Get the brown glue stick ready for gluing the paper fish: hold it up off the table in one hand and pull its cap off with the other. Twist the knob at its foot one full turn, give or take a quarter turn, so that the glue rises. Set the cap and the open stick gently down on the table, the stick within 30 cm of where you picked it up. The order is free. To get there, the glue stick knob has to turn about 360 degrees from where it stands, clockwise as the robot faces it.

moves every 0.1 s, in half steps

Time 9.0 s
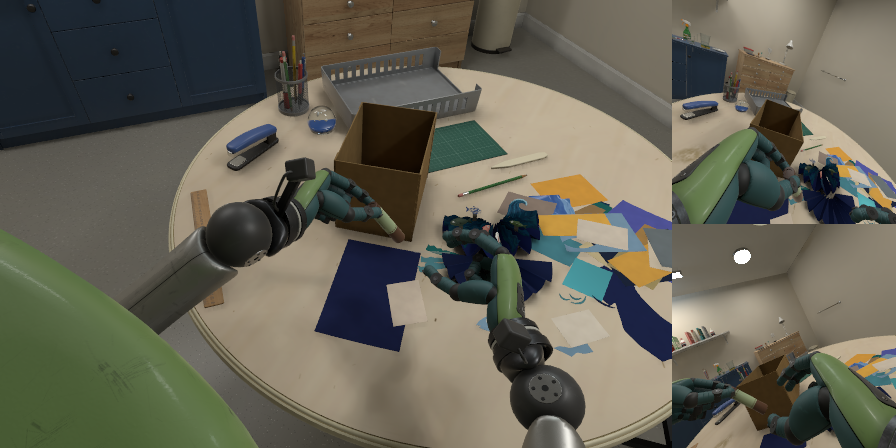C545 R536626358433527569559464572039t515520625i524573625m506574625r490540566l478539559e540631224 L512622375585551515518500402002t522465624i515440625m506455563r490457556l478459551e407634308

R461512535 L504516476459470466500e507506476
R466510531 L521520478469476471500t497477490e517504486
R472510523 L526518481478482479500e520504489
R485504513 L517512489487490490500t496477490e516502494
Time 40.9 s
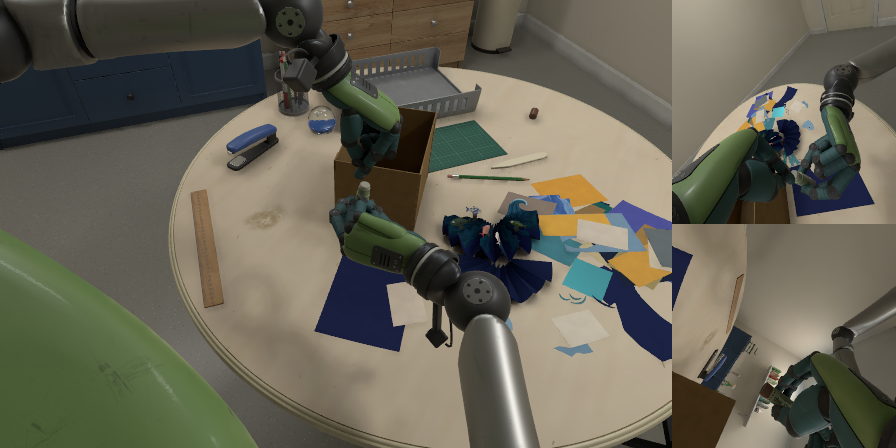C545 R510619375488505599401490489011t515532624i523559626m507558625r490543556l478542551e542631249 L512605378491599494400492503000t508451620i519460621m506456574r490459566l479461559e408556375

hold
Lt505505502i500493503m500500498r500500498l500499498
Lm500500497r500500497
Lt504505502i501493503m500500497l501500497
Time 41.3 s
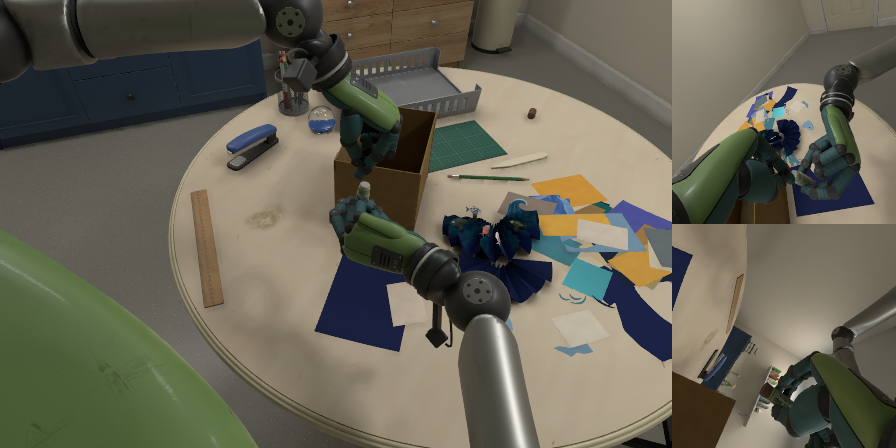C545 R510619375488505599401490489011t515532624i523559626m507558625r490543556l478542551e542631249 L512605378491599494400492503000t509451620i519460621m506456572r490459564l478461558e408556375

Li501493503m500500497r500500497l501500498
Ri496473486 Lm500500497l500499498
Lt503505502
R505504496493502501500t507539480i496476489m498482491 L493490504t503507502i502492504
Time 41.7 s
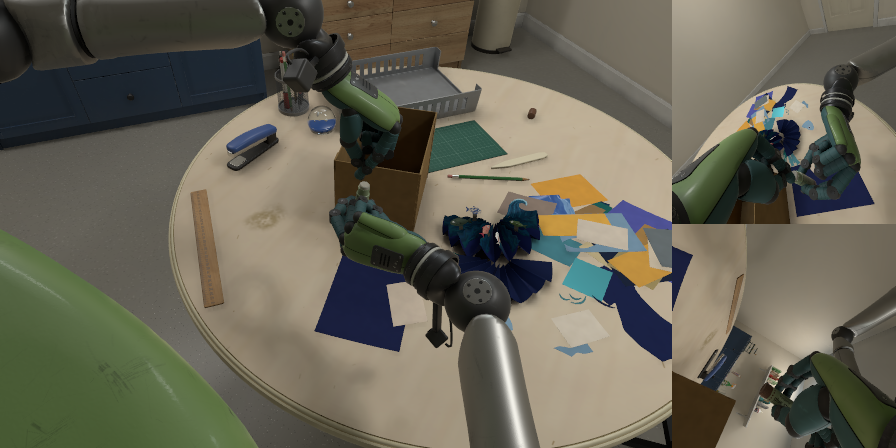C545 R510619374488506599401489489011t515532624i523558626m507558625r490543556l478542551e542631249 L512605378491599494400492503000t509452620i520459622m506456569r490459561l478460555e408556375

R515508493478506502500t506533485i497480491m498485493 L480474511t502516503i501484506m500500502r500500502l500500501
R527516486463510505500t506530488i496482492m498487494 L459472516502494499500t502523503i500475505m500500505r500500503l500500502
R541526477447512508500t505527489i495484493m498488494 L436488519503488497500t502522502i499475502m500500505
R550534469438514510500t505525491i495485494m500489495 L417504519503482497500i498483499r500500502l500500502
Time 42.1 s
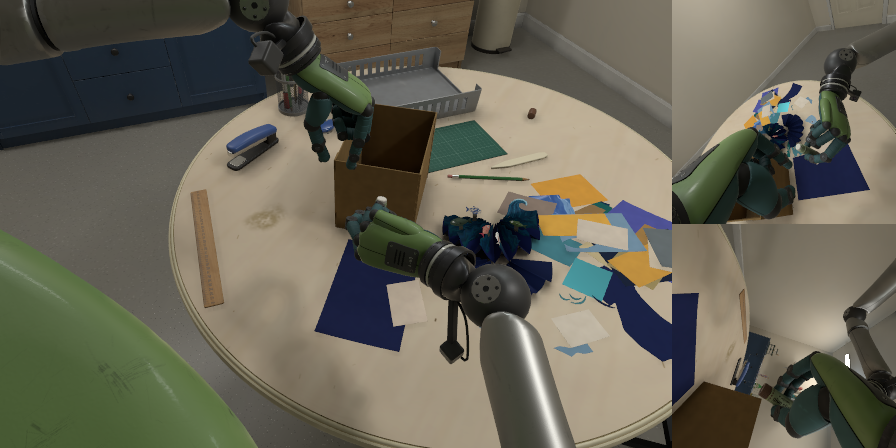C545 R517625370495536593401484500012t515531624i524558626m505558625r490543556l478542551e551627247 L501601381493600495400493496015t511475624i520433628m506456573r490459564l478460557e399555374

R557538466434516508500t505524492i497485494m500491496e550474498 L408518521502476496500t502507500r500500502
R557540466432518509500t504522492 L406524521503474495500i498496498
R561542468431518510500t504522492i497486494m500492496 L403526521505474496500i498499499e400498461
R561542468432516509500t504521493 L409524518505476496500t501500501i497500500l501501501
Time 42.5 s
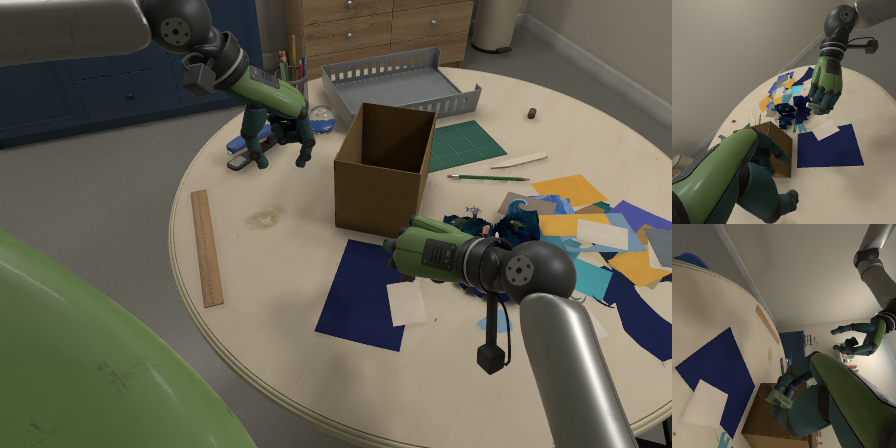C545 R530636362501577564404483521012t516531624i524558626m506558625r490543556l478542551e561622248 L480606386497600498403497477022t513479624i518427626m506456574r490459566l478460558e377555367

R563544466431518508500i497486495m500493497 L413522517505476496500i498500500
R561546468431518508500t503521493i497487495 L426520514505480496500t501500500
R561546470432516509500 L445514512503484497500t501500500
R554546474438514510500 L467508507t502500500i499500500
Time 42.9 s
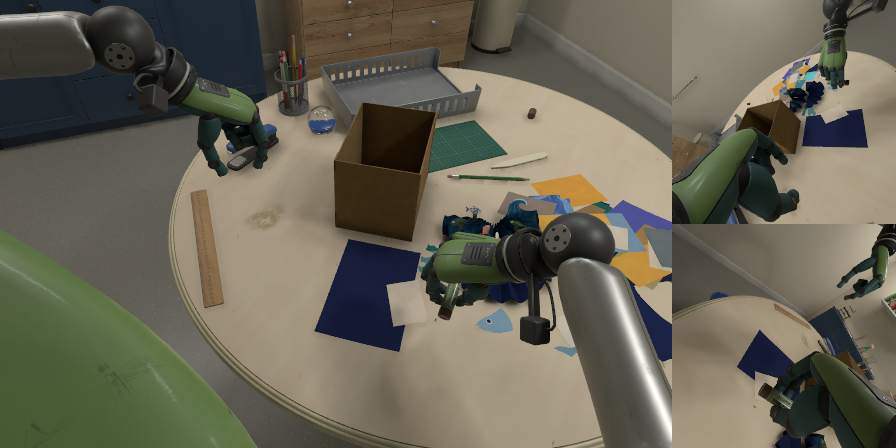C545 R543647354501598518408493539012t516531624i524558626m506558625r490543556l478542551e568615255 L466610389500600500407500464022t514479624i516427626m506456574r490459566l479461559e362555358

R545546479450512508500 L487504503500496500500
R530550486467508504500
R516558492483504501500 L500500500
R505558496494502499500
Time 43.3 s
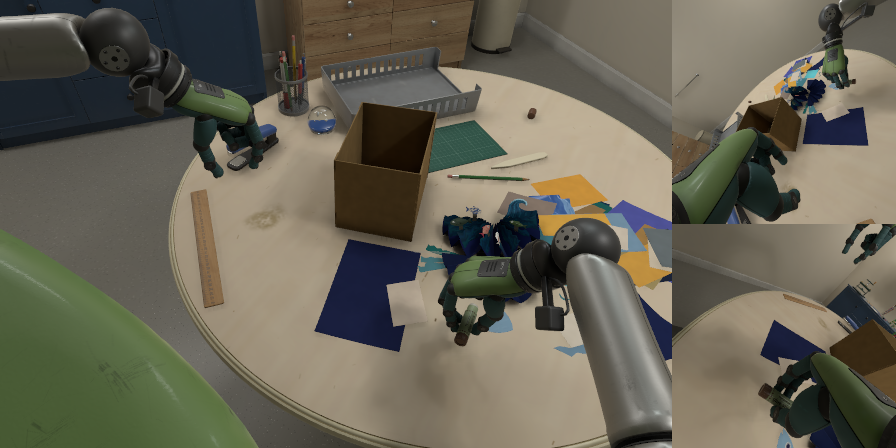C545 R549659350498600497410500544012t516531624i524558626m506558625r490543556l478542551e568612261 L465610389500600500407500463022t515479624i515427626m506456574r490459566l479461559e361555357

R502552499t503520493
R500538500
hold
hold
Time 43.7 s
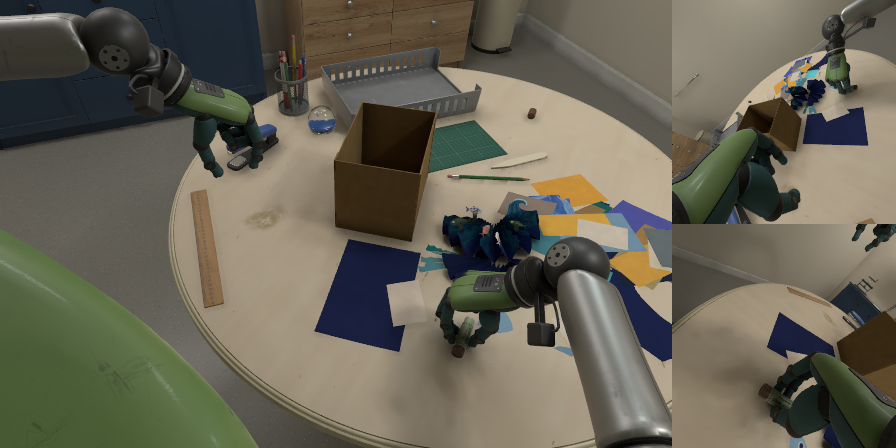C545 R549665350498600497410500544012t516531624i524558626m506558625r490543556l478542551e566614261 L465610389500600500407500463022t515479624i515427626m506456574r490459566l479461559e361555357

R500500500
hold
R500502500
R500506500
R500510500
R500512500
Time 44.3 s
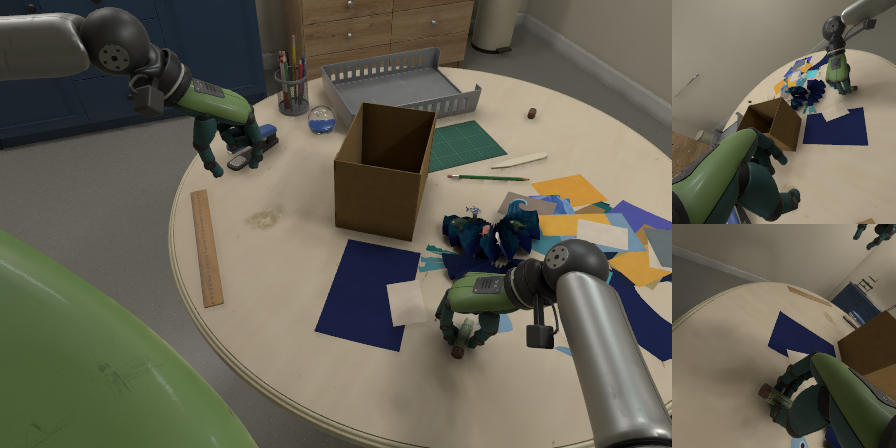C545 R549667350498600497410500544012t516531624i524558626m506558625r490543556l478542551e566614261 L465610389500600500407500463022t515479624i515427626m506456574r490459566l479461559e361555357

R500512500
R500500500
Rt502520494i497487495m500495498
hold
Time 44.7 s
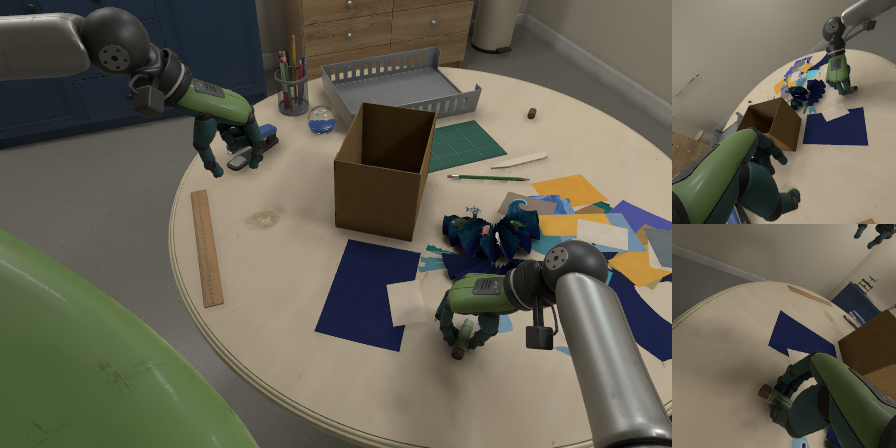C545 R549667350498600497410500544012t516530624i524558625m506558625r490543556l478542551e566614262 L465610389500600500407500463022t515479624i515427626m506456574r490459566l479461559e361555357

hold
hold
hold
Rt502517495i498490496m500495498
Rt501507499i499496499m500498500
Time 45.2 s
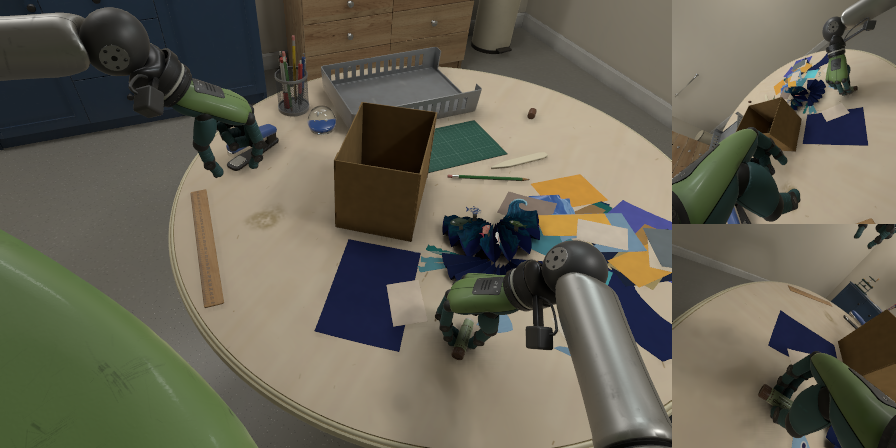C545 R549667350498600497410500544013t515530625i524558625m506558625r490543556l478542551e566614262 L465610389500600500407500463022t515479624i515427626m506456574r490459566l479461559e361555357

Rt500499500i500501500m500501500
Rt500499500
Rt500499500i500502500m500502500
Rt500498500i500502500m500503500
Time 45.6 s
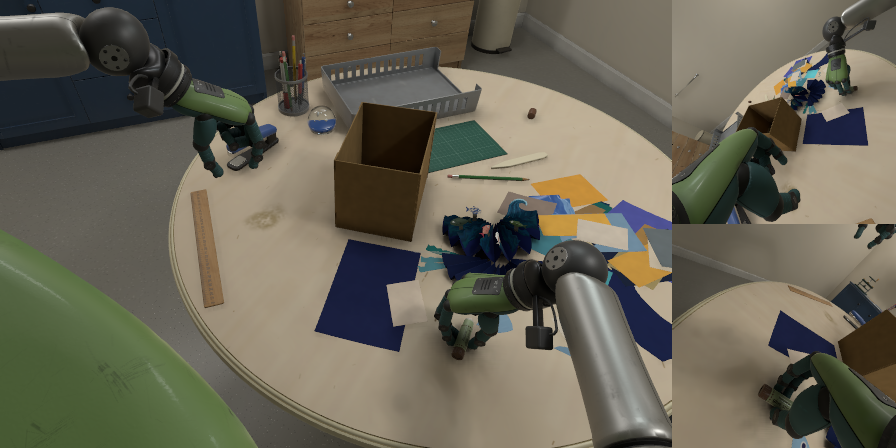C545 R549667350498600497410500544016t515528625i524560626m506560625r490543556l478542551e566614262 L465610389500600500407500463022t515479624i515427626m506456574r490459566l479461559e361555357

Rt500495500i500506500m500507500r500500501l500500501
Rt500492499i500509500m500511500r500498504l500498504
Rt500492499m500508500r500499503l501497504
Rt500496499m500505500r500498506l501499503
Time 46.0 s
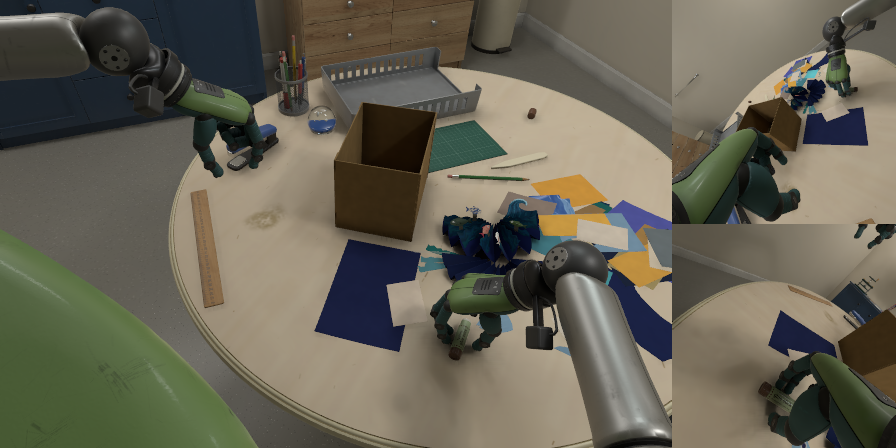C545 R549667350498600497410500544033t515521624i524568626m506569625r490542559l478539554e566614262 L465610389500600500407500463022t515479624i515427626m506456574r490459566l479461559e361555357

R500498500t500502500r500500504l501500502
R500484500r500500504l500500502
R500466500r500500502
R500454497t500502500m500499500r500500502l500500502
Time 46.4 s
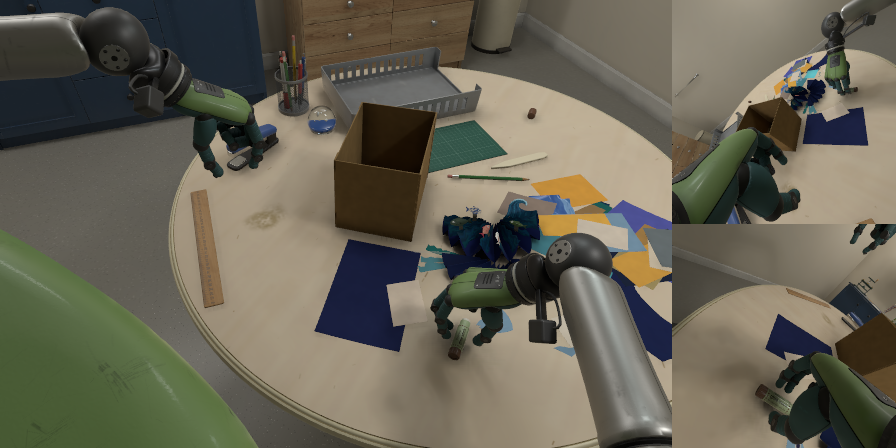C545 R549662350498600497410500544031t515523624i524569626m506570625r490541564l478539556e566614261 L465610389500600500407500463022t515479624i515427626m506456574r490459566l479461559e361555357

R502450493r500500502
R503446482l501500502
R506438472r500499501
R506442469
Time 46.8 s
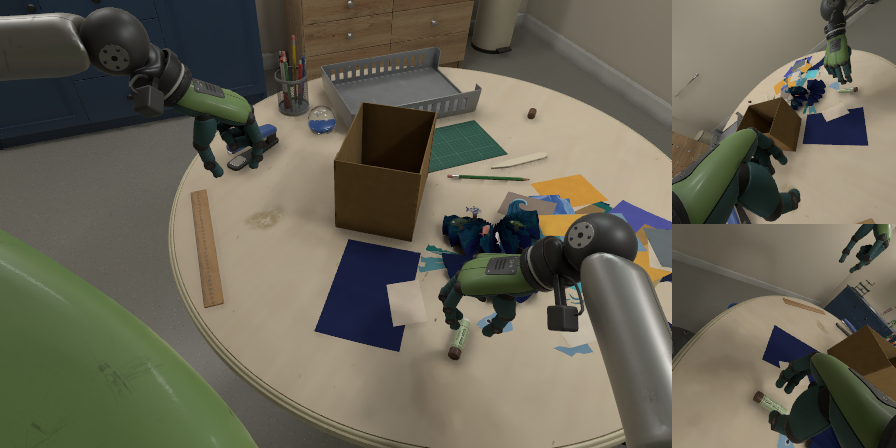C545 R550650345499600497410500544030t515524624i524569626m506569625r490540566l479539559e571612258 L465610389500600500407500463022t515479624i515427626m506456574r490459566l479461559e361555357

R506450472l500500501
R502470483
hold
hold
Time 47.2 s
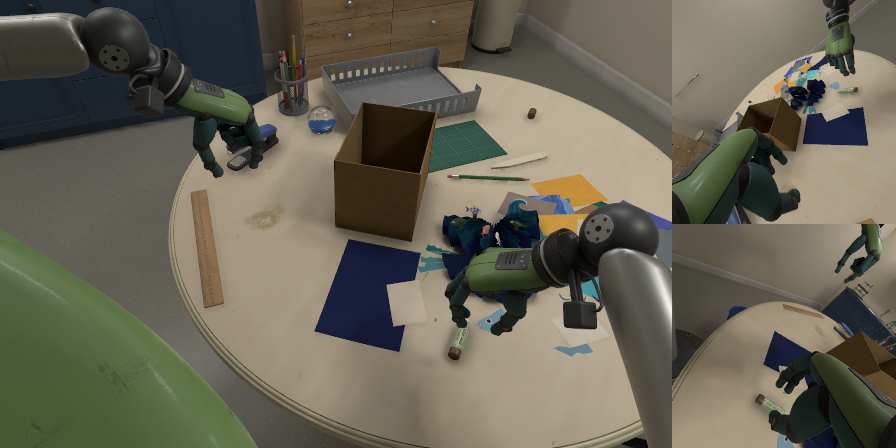C545 R550644342499600497410500544030t515524624i524569626m506569625r490540566l478539559e573610254 L465610389500600500407500463022t515479624i515427626m506456574r490459566l479461559e361555357

hold
hold
hold
hold
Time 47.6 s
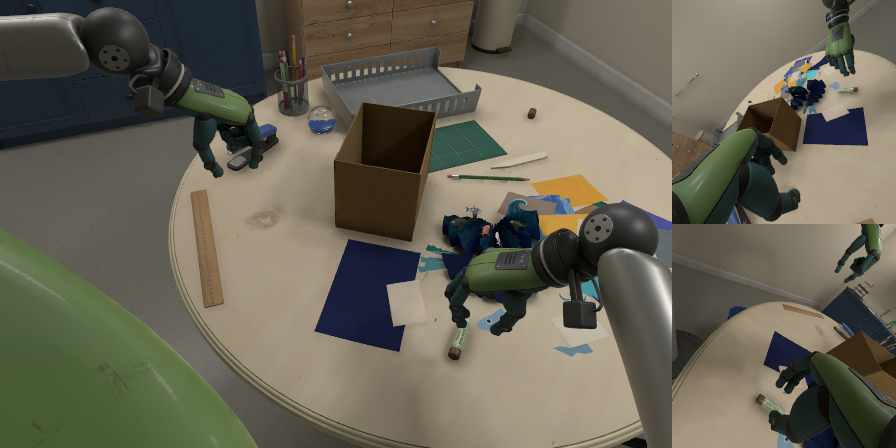C545 R550644342499600497410500544030t515524624i524569626m506569625r490540566l478539559e573610255 L465610389500600500407500463022t515479624i515427626m506456574r490459566l479461559e361555357

hold
hold
hold
hold
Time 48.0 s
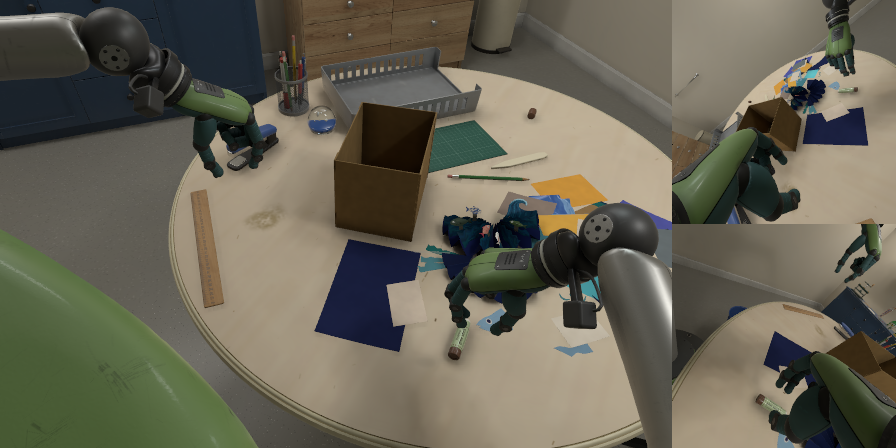C545 R550644342499600497410500544030t515524624i524569626m506569625r490540566l478539559e573610255 L465610389500600500407500463022t515479624i515427626m506456574r490459566l479461559e361555357

done
